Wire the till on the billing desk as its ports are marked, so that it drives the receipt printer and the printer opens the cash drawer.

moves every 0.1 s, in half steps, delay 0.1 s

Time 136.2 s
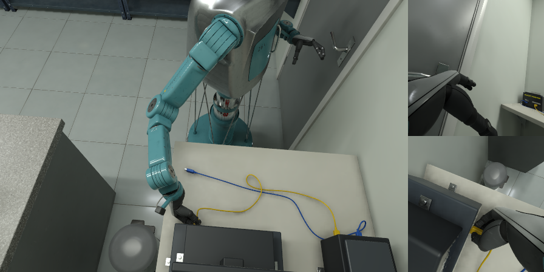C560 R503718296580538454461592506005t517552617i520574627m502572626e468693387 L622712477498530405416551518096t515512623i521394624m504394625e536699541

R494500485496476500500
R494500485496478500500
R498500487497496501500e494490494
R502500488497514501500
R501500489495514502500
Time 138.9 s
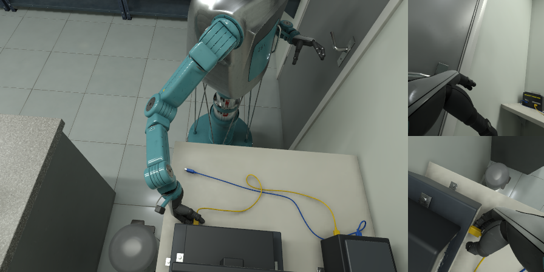C560 R502718299583537459460592502033t515530624i521576625m504581626e466693390 L622712477498530405416551518096t515512623i521394624m504394625e536699541

R500500504
hold
hold
R477494508t500489500i500498500m500494500
R456484517t500487500i500501500m500496500
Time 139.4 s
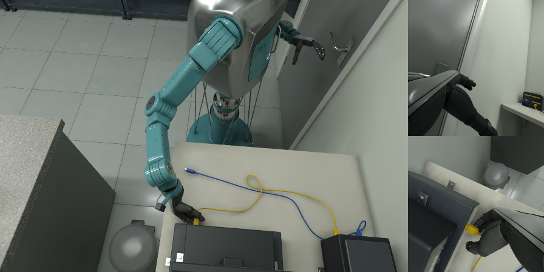C560 R501717300583537459460592502034t515529624i521577625m504579626e466693391 L622712477498530405416551518096t515512623i521394624m504394625e536699541

R453456526t500488500i499500500
R463430534i500501500
R488416546
R513416558
R533428569
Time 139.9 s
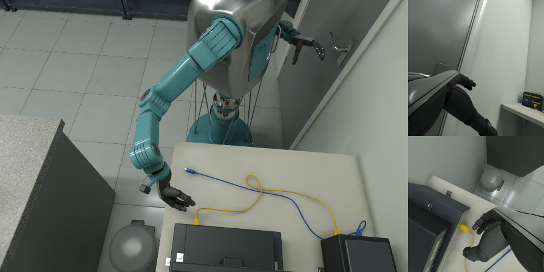C560 R494700311583537458460592502045t515517624i521577625m504576626e460690396 L622712477498530405416551518096t515512623i521394624m504394625e536699541

R545438576e479490534
R551446577e473482535
R548454573e475480532
R532472545e485486519
R514490517
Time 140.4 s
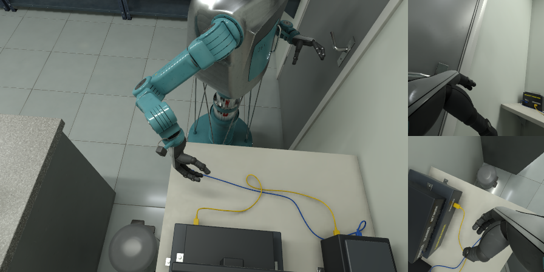C560 R505687329583537458460591502045t515517624i521577625m504576626e455686404 L622712477498530405416551518096t515512623i521394624m504394625e536698541

hold
hold
hold
B500499495
B500497487
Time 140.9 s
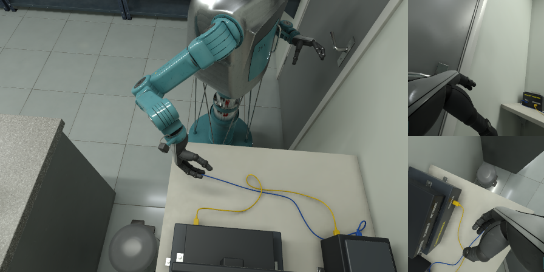C560 R505686329583537458460592502045t515517624i521577625m504576626e454686404 L622712476498530405416551518096t515512623i521394624m504394625e536698541

B500495478
B500494469
B499492460
B499490452
B499489446
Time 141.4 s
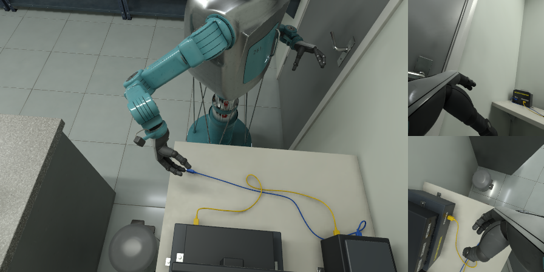C560 R483686331577537448461592507045t515517624i521577625m504576626e443686413 L619712462485530406419551529096t515512623i521394624m504394625e543699538

B499488440
B499487434
B499486429
B498485425
B498484423
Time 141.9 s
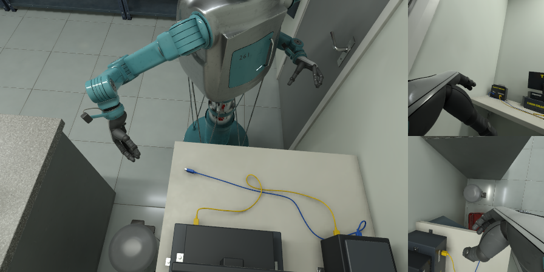C560 R442686345560537429464592517045t515517624i521577625m504576626e425686434 L608712436461530413430551549096t515512623i521394624m504394625e554699529

B498484422
B498484421
B498484422
B499485424
B499485427
